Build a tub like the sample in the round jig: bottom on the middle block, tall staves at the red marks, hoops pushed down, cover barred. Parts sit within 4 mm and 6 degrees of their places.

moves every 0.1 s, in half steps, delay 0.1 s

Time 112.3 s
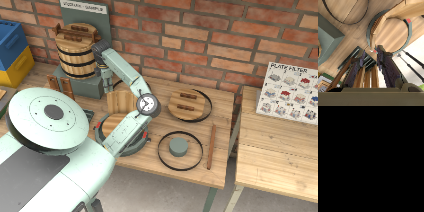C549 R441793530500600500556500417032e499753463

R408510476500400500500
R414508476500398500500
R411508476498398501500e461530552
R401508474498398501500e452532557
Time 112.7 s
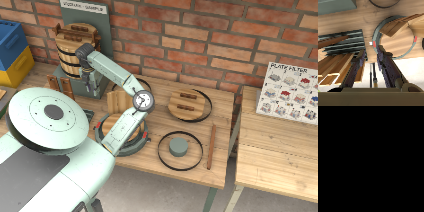C549 R423795525501600501596500473032e494757471

R400510472500398500500
R399510471500398500500
R404508474498400501500
R407508474498400501500e435506538
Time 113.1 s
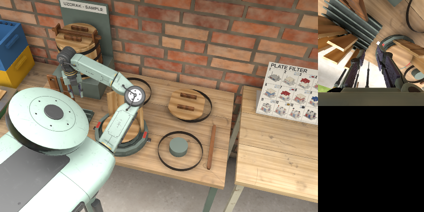C549 R403796519500600500590500543032e483762483

R407508474500398500500e434496530
R413508475500404500500e433500529
R426506479500420500500
R450506488500444500500
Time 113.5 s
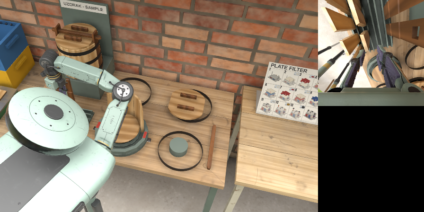C549 R384798514501600500542500591032e469763490

R472502492500468503500
hold
R500500500
R500500500500500500500
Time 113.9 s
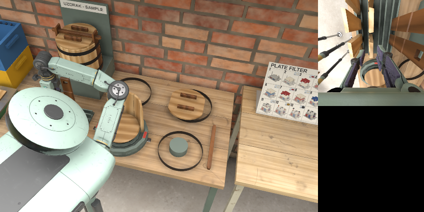C549 R379798513500600500523500597032e463765493

hold
R500500500
R501504502
R501522502
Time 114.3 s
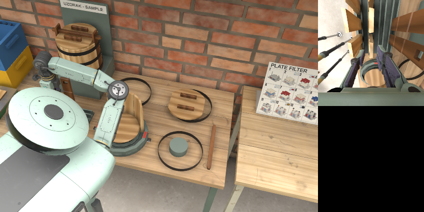C549 R379798513500600500523500597032e463765493

R500544500
R500568500
R500582500
R501590502
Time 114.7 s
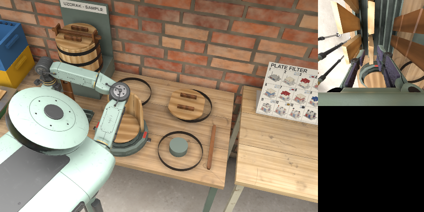C549 R379809513500600500523500597032e464768493

R500584500
R500564500
R500542500
R500518500
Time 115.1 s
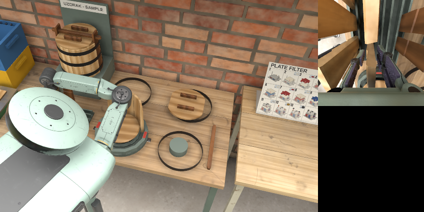C549 R379824513500600500523500597032e466776495

hold
hold
R500500500500500500467
hold
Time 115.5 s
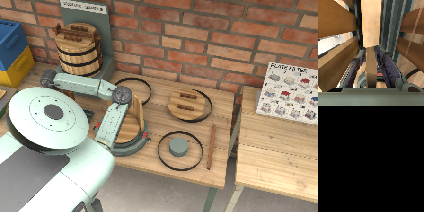C549 R379826513500600500523500597032e467777495

hold
hold
hold
hold
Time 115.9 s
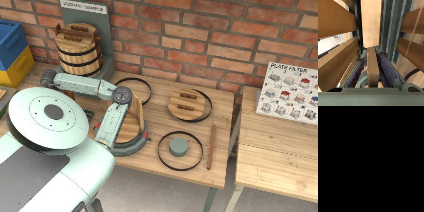C549 R379826513500600500523500597015e467777495

hold
hold
R500498500
R500484500
R500466500
